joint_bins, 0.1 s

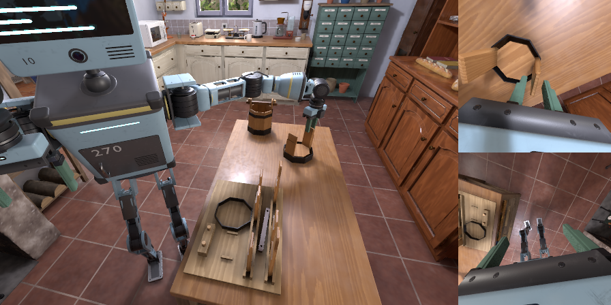R joints 127 27 -67 103 -70 115 -98, 417 -113 1185, 0 0 -100, 0 -100 0, 110. L joints 117 111 -95 51 91 -88 135, 91 852 941, 0 -1 -100, -25 97 -1, 32. Torso joints 435. Base. Camera 836 159 1510, -75 26 -61, 34 94 -2

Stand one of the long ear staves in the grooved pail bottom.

128 128 128 128 128 128 128 255 124 130 139 134 125 122 128 94 128 128 128 128
